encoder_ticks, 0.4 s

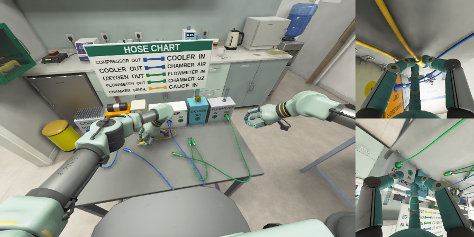R joints 68 84 -75 106 106 -55 -74, 497 -435 1026, 51 29 -81, -34 93 12, 18, tips 0 -34 146, 8 4 147, -7 4 147. L joints 73 -3 -99 47 111 -131 119, 561 116 880, -7 59 -81, -95 -28 -12, 7, tips 0 24 145, 5 -2 147, -5 -2 147. Torso joints 446. Base. Camera 107 -17 1484, 70 -11 -71, -15 -99 0
2817,3007,1194,3259,3259,1417,1210,18,0,-34,146,8,4,147,-7,4,147,2877,2019,926,2582,3314,561,3398,7,0,24,145,5,-2,147,-5,-2,147,446,0,0,2048

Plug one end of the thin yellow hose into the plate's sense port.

2817,3007,1194,3258,3259,1419,1208,18,0,-35,147,7,4,146,-7,4,146,2921,2196,891,3007,3338,497,3494,36,0,-4,129,-32,19,108,33,18,108,446,0,0,2048
